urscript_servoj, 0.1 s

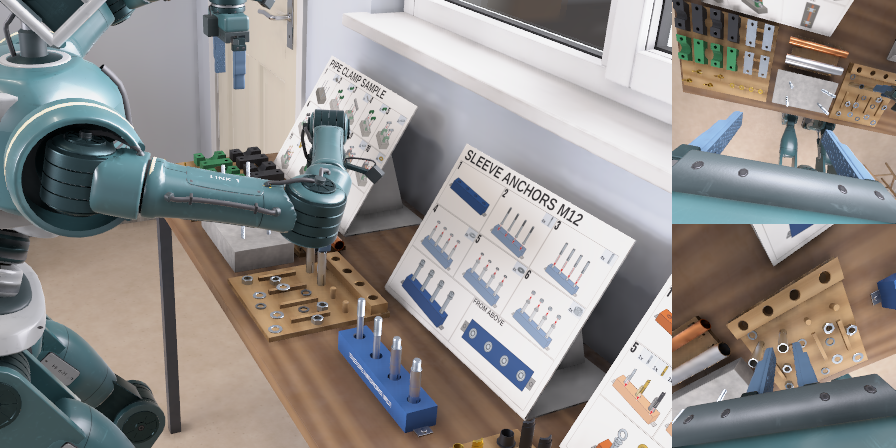R joints 78 19 -81 86 -101 95 -98, 479 -45 860, -1 -1 -100, -27 -96 1, 24. L joints 116 55 -87 106 -69 108 -125, 402 253 1089, 0 0 -100, 0 -100 0, 110. Torso joints 336. Base. Camera -84 -1330 1547, 38 82 -42, 92 -40 4
servoj([1.3540, 0.3282, -1.4090, 1.5081, -1.7707, 1.6578, -1.7159]) # right
rq_move(198) # right
servoj([2.0163, 0.9665, -1.5192, 1.8541, -1.1970, 1.8920, -2.1844]) # left
rq_move(0) # left
set_torso([0.336])
set_base([0.000, 0.000, 0.0000])

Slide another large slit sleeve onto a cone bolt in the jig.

servoj([1.3482, 0.3242, -1.4050, 1.5064, -1.7777, 1.6567, -1.7157]) # right
servoj([2.0151, 0.9674, -1.5197, 1.8553, -1.1976, 1.8905, -2.1844]) # left
set_base([0.000, 0.000, 0.0001])
